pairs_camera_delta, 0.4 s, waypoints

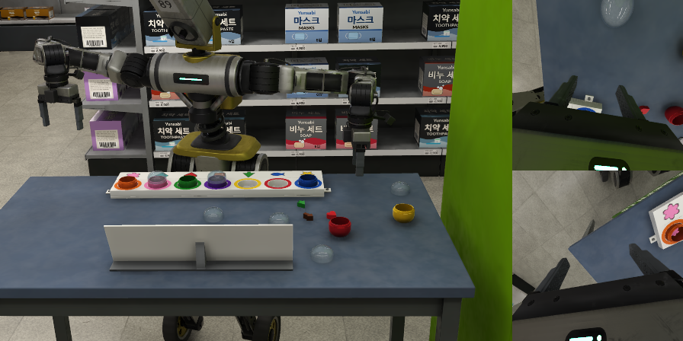R -580 -141 1970, 2 93 38, 93 12 -34, 110. L 287 -12 1851, 1 92 39, -3 39 -92, 72. Base. Camera 779, -2 -92 -38

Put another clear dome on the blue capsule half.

R: position x=+0 y=+0 z=+0 rotation rx=+0.0 ry=-0.1 rz=+0.0 | L: position x=+122 y=+12 z=-2 rotation rx=-0.1 ry=+0.1 rz=-0.4
